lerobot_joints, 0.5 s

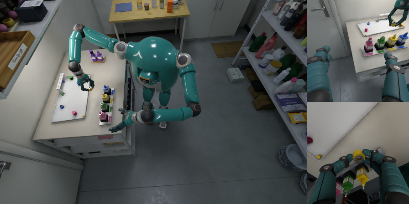R joints 83 117 -78 124 104 -75 -143, 315 -446 977, 0 0 -100, -98 21 0, 20, tips 0 -19 145, 12 18 146, -12 19 147. L joints 75 42 -44 95 -83 50 -120, 528 -72 1063, 15 -87 -47, -99 -13 -7, 126, tips 0 75 146, 12 -74 147, -12 -74 147. Torso joints 466. Base. Camera 793 305 1874, -48 -21 -85, -32 95 -5
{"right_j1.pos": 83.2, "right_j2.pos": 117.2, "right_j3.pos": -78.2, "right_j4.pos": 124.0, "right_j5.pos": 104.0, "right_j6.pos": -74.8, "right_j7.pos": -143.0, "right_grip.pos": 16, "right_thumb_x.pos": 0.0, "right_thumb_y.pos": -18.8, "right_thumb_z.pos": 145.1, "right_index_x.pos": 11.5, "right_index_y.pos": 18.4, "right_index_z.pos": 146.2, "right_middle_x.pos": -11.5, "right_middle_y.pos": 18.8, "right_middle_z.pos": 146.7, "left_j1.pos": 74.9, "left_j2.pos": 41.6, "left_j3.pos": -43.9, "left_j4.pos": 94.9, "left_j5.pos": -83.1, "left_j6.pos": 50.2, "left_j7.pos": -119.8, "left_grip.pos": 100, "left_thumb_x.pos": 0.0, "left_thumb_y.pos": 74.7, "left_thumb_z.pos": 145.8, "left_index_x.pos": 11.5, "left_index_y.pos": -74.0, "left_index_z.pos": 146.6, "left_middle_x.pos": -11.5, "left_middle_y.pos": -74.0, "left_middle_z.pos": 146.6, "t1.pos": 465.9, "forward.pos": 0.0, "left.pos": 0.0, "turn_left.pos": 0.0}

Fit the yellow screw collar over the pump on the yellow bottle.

{"right_j1.pos": 88.8, "right_j2.pos": 104.0, "right_j3.pos": -68.9, "right_j4.pos": 131.6, "right_j5.pos": 106.1, "right_j6.pos": -83.5, "right_j7.pos": -164.0, "right_grip.pos": 4, "right_thumb_x.pos": 0.0, "right_thumb_y.pos": -4.6, "right_thumb_z.pos": 140.0, "right_index_x.pos": 11.5, "right_index_y.pos": 7.6, "right_index_z.pos": 142.3, "right_middle_x.pos": -11.5, "right_middle_y.pos": 6.0, "right_middle_z.pos": 142.6, "left_j1.pos": 74.9, "left_j2.pos": 41.6, "left_j3.pos": -43.9, "left_j4.pos": 94.9, "left_j5.pos": -83.2, "left_j6.pos": 50.2, "left_j7.pos": -119.7, "left_grip.pos": 100, "left_thumb_x.pos": 0.0, "left_thumb_y.pos": 74.6, "left_thumb_z.pos": 145.8, "left_index_x.pos": 11.5, "left_index_y.pos": -74.0, "left_index_z.pos": 146.6, "left_middle_x.pos": -11.5, "left_middle_y.pos": -74.0, "left_middle_z.pos": 146.6, "t1.pos": 465.8, "forward.pos": 0.0, "left.pos": 0.1, "turn_left.pos": 0.0}
